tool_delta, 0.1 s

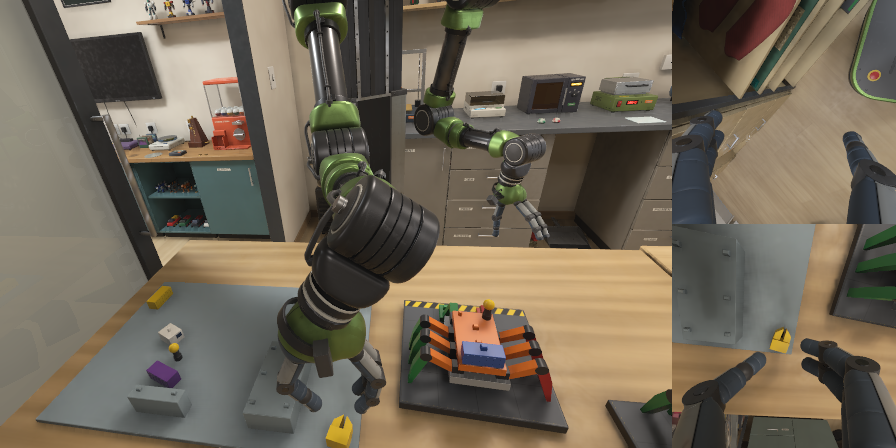R -28 375 247, 6 100 1, 99 -6 8, 38, tips 0 -28 145, 12 26 147, -12 26 147. L 473 514 803, 19 91 -37, -40 42 81, 126, tips 0 75 145, 12 -74 147, -12 -74 147. Base. Camera 1312, -4 48 87, 100 8 0

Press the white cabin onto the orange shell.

R499497523500499501499t500501500i500500500m500500500 L500500500500500500500 B500500500
